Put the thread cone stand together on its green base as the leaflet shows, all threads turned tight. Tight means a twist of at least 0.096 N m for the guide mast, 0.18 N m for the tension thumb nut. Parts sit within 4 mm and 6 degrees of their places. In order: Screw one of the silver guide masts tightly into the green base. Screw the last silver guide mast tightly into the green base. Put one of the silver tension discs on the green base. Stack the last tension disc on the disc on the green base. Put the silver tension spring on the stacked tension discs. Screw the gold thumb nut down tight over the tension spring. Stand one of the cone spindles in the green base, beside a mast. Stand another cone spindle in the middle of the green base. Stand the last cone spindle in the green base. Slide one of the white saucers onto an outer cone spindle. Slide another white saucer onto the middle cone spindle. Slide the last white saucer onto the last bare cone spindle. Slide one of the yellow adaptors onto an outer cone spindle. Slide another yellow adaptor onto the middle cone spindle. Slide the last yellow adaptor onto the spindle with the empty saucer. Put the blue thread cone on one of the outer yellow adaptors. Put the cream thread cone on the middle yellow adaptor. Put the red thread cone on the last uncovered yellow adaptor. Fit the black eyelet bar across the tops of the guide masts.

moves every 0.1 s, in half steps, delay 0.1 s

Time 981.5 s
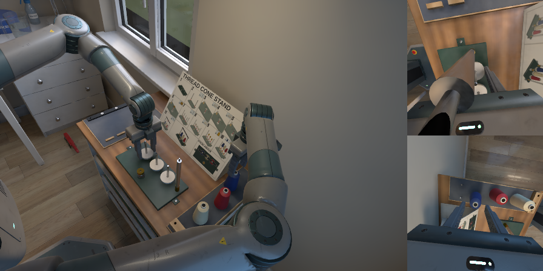C546 R557669365500600501427501432060e539602281 L467694396500600500574500568055e402592439

L497496500
L499474498
L500444500
L502408503
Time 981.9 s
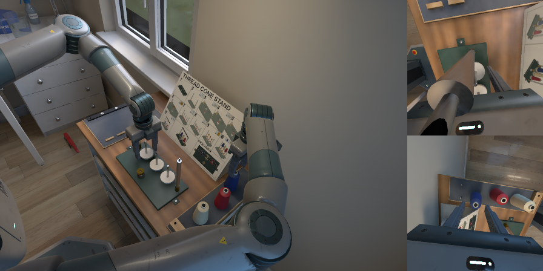C546 R557669365500600500427500432060e539602281 L467694396500600500574500568071e402592439

L505382507500500500469e484432499
L517370517e485424496
L528376529
L540408547
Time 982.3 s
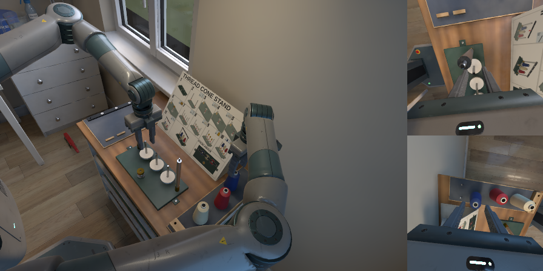C546 R557669365500600501427500432060e539602281 L468678397501600500574499568040e399582439

L549444566
L541482593
L524504618
L493518637
